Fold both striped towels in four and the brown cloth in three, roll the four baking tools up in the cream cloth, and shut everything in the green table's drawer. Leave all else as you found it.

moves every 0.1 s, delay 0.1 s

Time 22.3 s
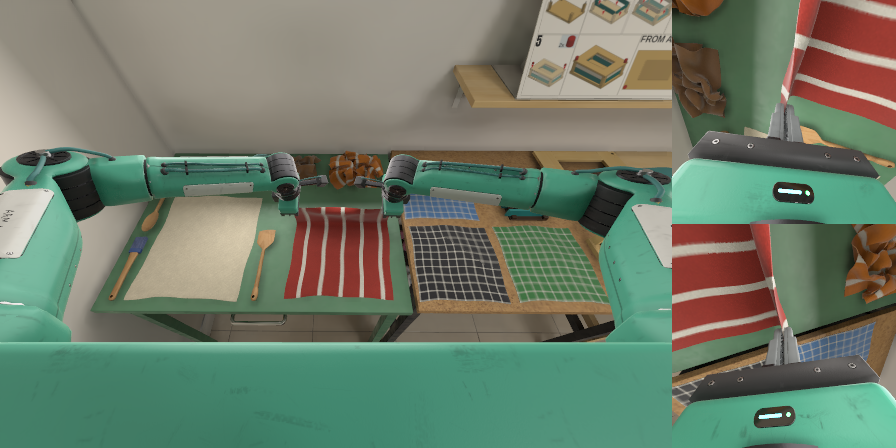C555 R541658371500596529501471596002e621582315 L473657373500596529499529404003e392577321 E500555

R499493474506500499500 L500493473506500500500
R499494473506500499500 L499494473506500500500e491499494
R499497473506500500500 L499497473506500500500
R499499473506500500500 L499500473506500500500
R499502473506500500500 L499502472506500500500
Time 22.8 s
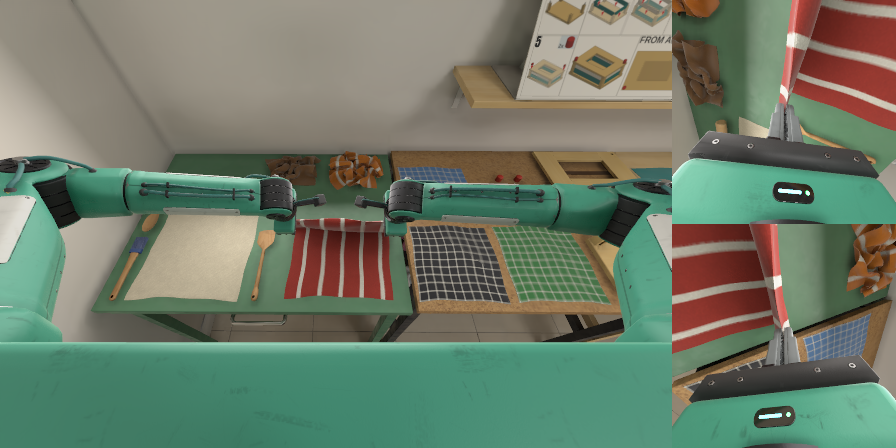C555 R540656356500591540501460591002e628584310 L472655358501591541499541409003e385578317 E500555

R499503473507500500500e505506494 L499503473506500501500
R499505473507500500500 L499504473506500501500
R499505474506500499500 L499505474507500500500
R499507474506500499500 L499507474507500500500
R499509475507500500500 L499509474506500500500e500513495
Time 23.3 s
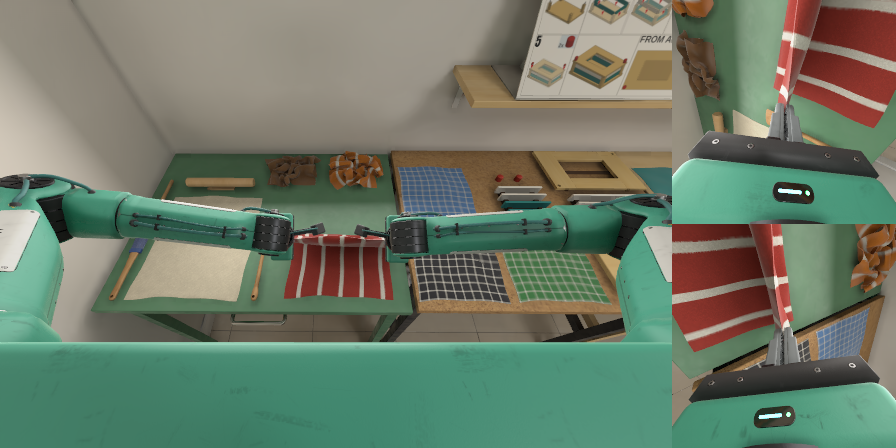C555 R540658343501586551501449586002e629589306 L472657345500586552499552414003e383584313 E500555

R499511476507500500500 L500511476506500500500e502514496
R500514477507500500500 L499514477507500500500e503516495
R499516478507500500500 L499516478507500500500e503519494
R499517479507500500500 L499516479507500500500
R499517480507499500500 L500517481507500500500
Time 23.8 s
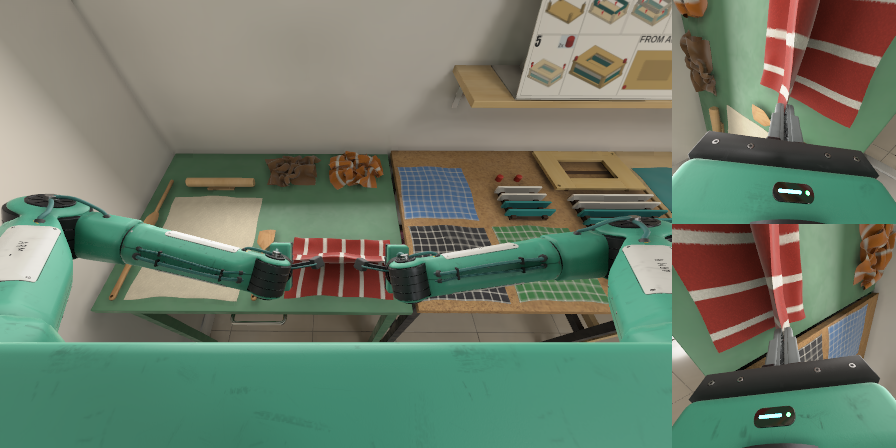C555 R540665332501579561501439579002e629596303 L471664334500580560499560420003e383591311 E500555

R499518483507499499500 L500518482507500500500
R499518485507500500500 L499518485507500500500
R499516488506500500500 L499516488506500500500
R500512491504500500500e496508497 L500512491504500500500
R500508494502500500500 L500508494503500500500
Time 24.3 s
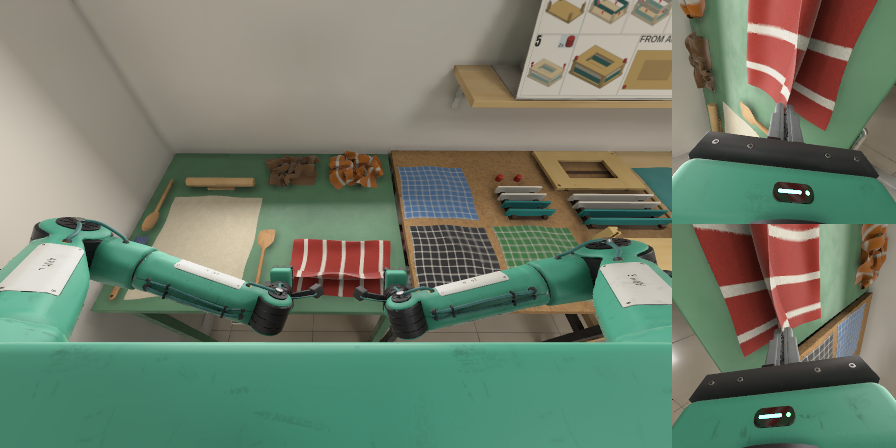C555 R539674325501572569500431572002e627606298 L471673327500572569500569428003e386601306 E500555

R500504497 L500504497
R500501498501500500500
hold
hold
R500499499500500500532 L500499499500500500532
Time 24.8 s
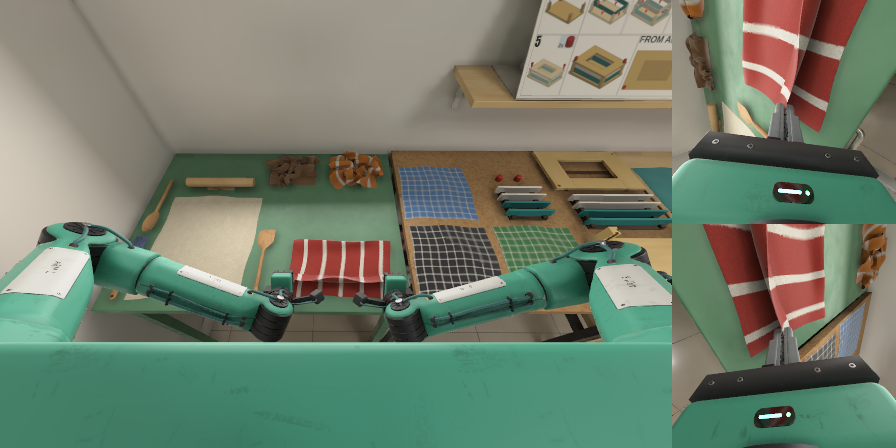C555 R539676324500571571501429571002e626608298 L471675326500571571500571429003e386604305 E500555

hold
hold
hold
hold
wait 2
R500498497 L499498496
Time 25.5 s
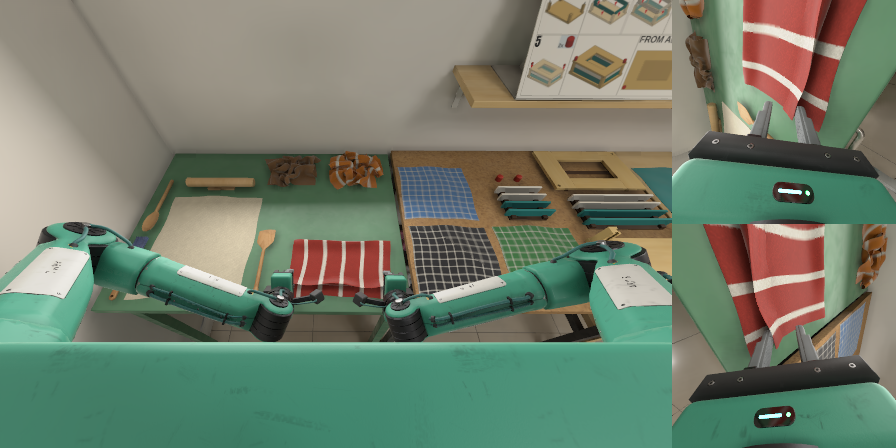C555 R539676324500571571501429571034e626608298 L471675326500571571500571429035e386604305 E500555

R500497494 L499497493
R500496489 L500496489
R500497484 L500497485e502502500
R500497480 L500497480
R499497478499500500500 L500496478
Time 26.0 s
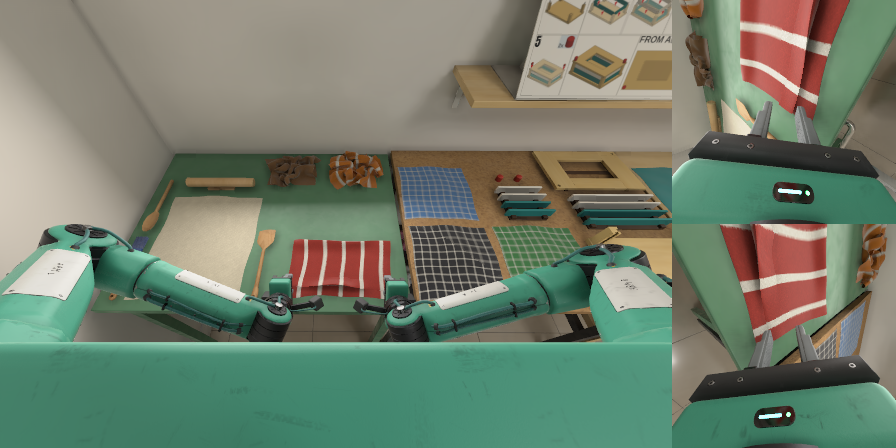C555 R539675318500571571501429571034e626609296 L471674321500571570500570429035e386605305 E500555

R499494478496500500500 L500494478496500500500
R499490480493500500500e501498501 L500490480492500500500
R500485484491500500500e502492505 L500485484491500501500
R500482488490500500500 L500482488491500501500
R500480492491501500500 L500480491491500500500
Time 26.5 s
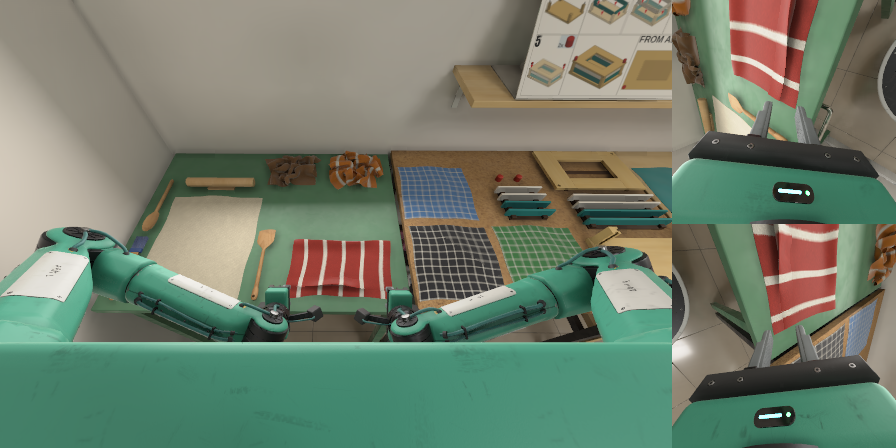C555 R539669309500578562501438578034e627609296 L471669311500578563499563422035e386605304 E500555

R500479493492501499500 L500479493491500500500e495485506
R500481495493500499500 L500481495493500500500e497485507
R500483498494500500500 L500484498495500500500
R500487499496500500500 L500487499496500500500
R500491499497500500500 L500490499497500500500
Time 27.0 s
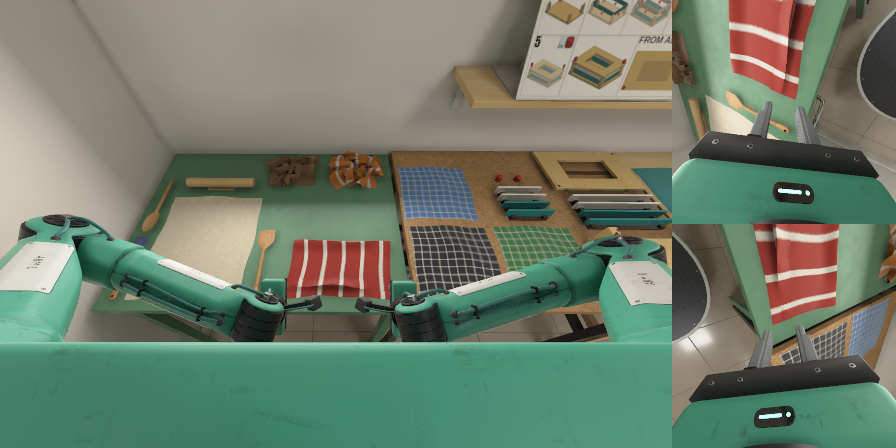C555 R539660306501586551501449586034e629604298 L471660308500586552499552414035e384599306 E500555

R500495499
hold
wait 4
R499500499 L500500500
hold
hold
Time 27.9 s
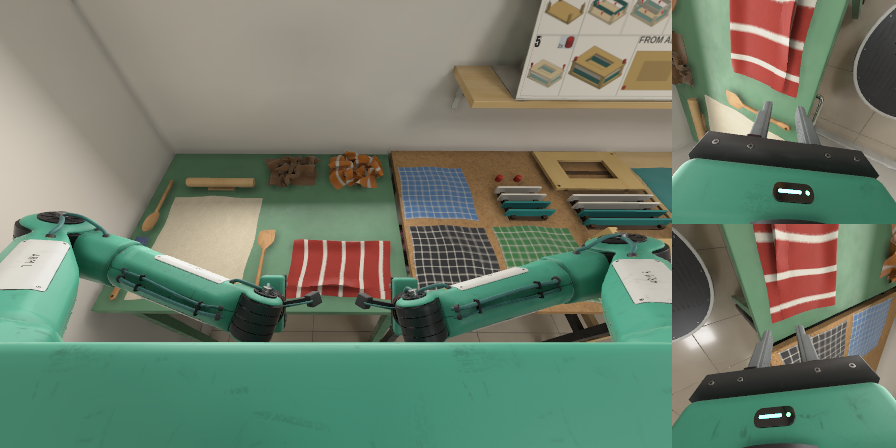C555 R539659306501587550501450587034e629603299 L471658308500587550499550413035e383598307 E500555

hold
R499500502499500500493 L502500503498500500493
R497501506497500500500 L504501507496500500500
R494503510494500500500 L506503511494500500493
R493505513491500500493 L507505514492500500500
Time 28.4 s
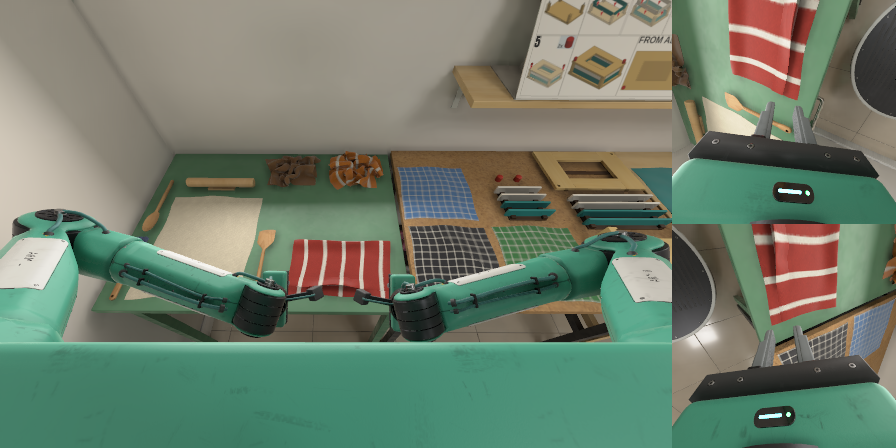C555 R538659308501588547501453588027e628603299 L472659311500589546499546411022e383597308 E500555

R492507516489500501500 L509508518490500500493
R491510519488500501493 L509511520487500500500
R492513519487500500500 L508513521486500499500
R493514518486500500500 L507515520486500499500
R495516517485500501500 L504517518486500500500
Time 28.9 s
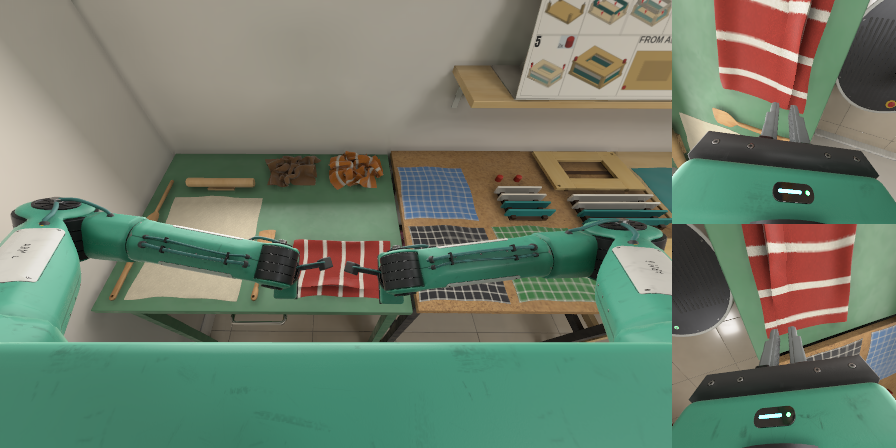C555 R534665318501596527501473596013e626600304 L476665321500596526499526404015e385593311 E500555

R497518516486501501500 L503518516486500500500
R499517513488501501500 L502518513487500500500e507499506
R500516509490500501500e494499506 L500517510489500500500e507500505
R500513506492500500500 L499513506492500500500
R500509503495500500500 L500509503495500499500
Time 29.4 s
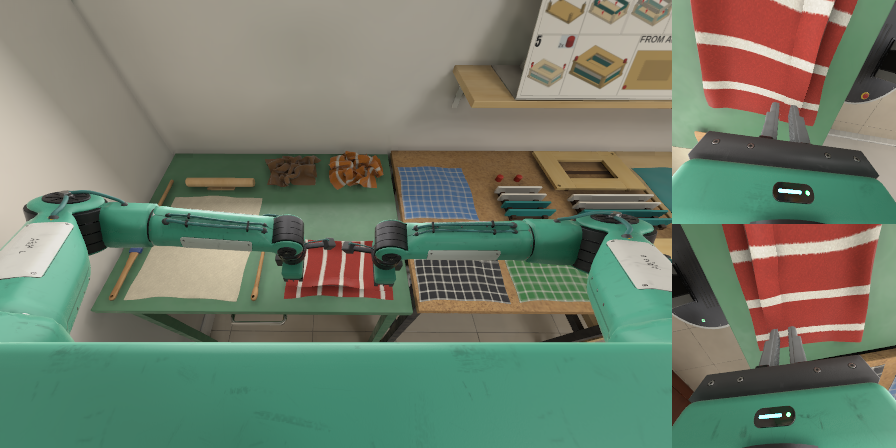C555 R533674325500600504502496600013e623599307 L478674329500600503499503400015e389593314 E500555

R500504501497500500500 L500504501
hold
L500499499
hold
R500500499 L499500499
R501506500 L499505500500500501500
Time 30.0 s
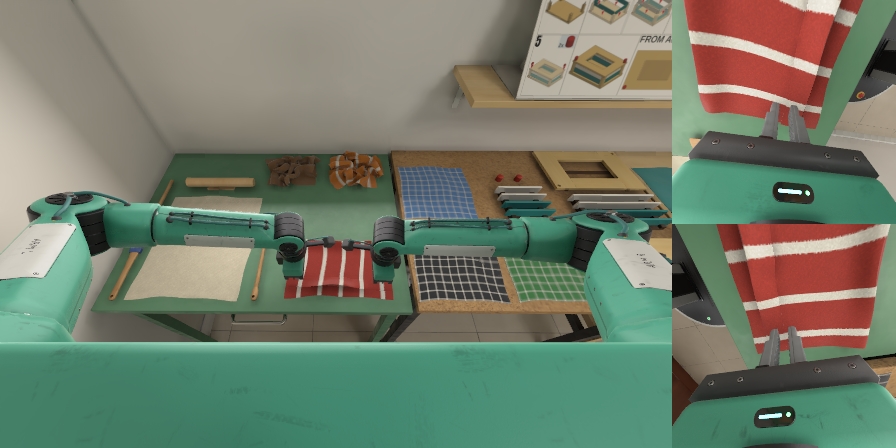C555 R533676326500600500502500600013e621599307 L478676329501600500499500400015e390593314 E500555

R501511500501499500500 L499509501
R500508500 L500507500500500501500
R500502499
hold
hold
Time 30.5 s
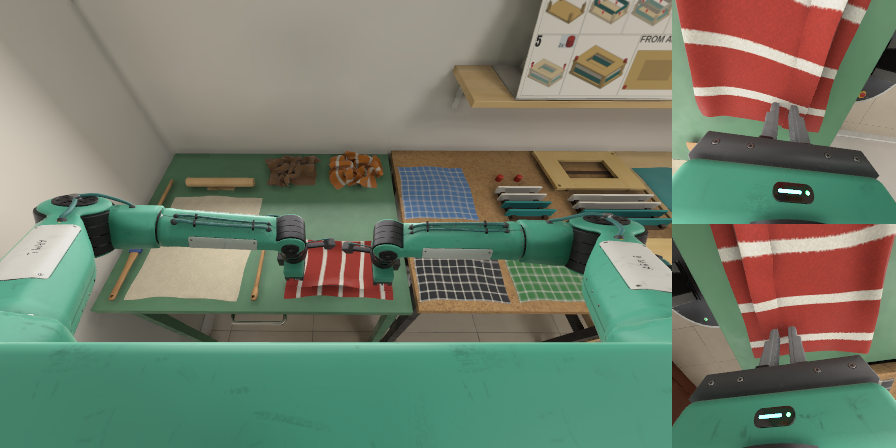C555 R533679326500600501501499600013e621600307 L477679330499600500499500400015e391595314 E500555

hold
R500500499 L500500500
R500501499 L500501500
L500501499
R500501499 L500501498
L500501499
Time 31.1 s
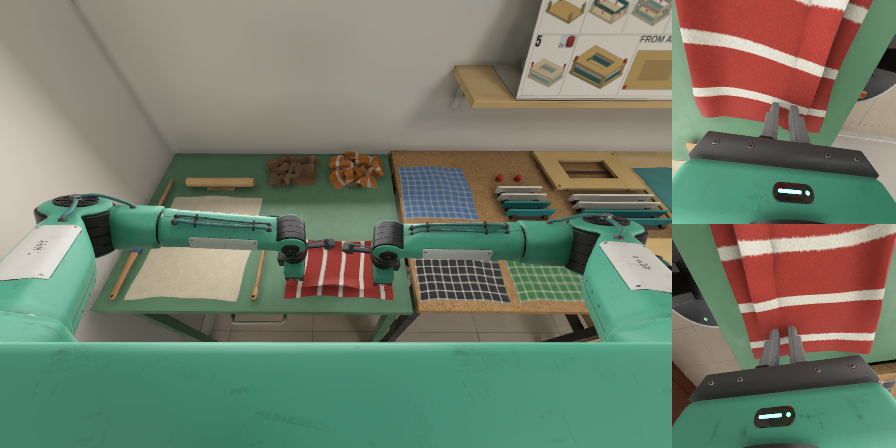C555 R533680326500600501501499600013e621601307 L477679330499600500499500400015e391595314 E500555

R500501499 L500501499
R500501500 L500501499
R500501500
hold
hold
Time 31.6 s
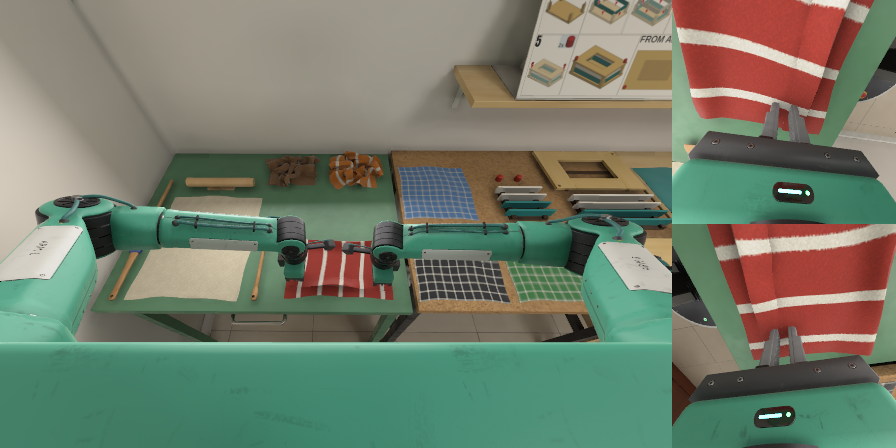C555 R533681326500600501501499600013e621601307 L477680330499600500499500400015e391595314 E500555

R499500498500500500524 L500500499500500500523
R499500496 L499500496
R500501493 L499501493
R500501492 L500501492
R500501492 L500501493
L500500495
